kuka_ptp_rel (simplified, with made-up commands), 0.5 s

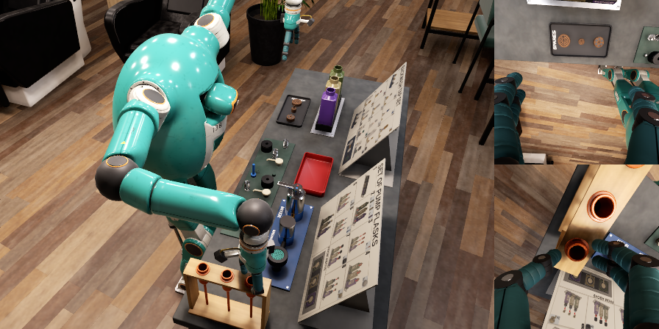R joints 71 94 -65 82 -77 88 62, 425 -534 1005, -2 3 -100, -54 84 4, 38, tips 0 -28 145, 12 27 146, -12 27 146. L joints 112 121 -92 127 -69 95 -62, 268 429 1086, -1 -1 -100, 0 -100 1, 126, tips 0 75 145, 12 -74 147, -12 -74 147. Torso joints 484. Base. Camera 578 -1038 1866, -23 69 -69, 95 31 0

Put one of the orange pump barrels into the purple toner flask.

R: PTP_REL {A1 -0.89, A2 -0.03, A3 -0.24, A4 0.37, A5 -0.04, A6 -1.17, A7 0.04}
R: GRIP(37.9)
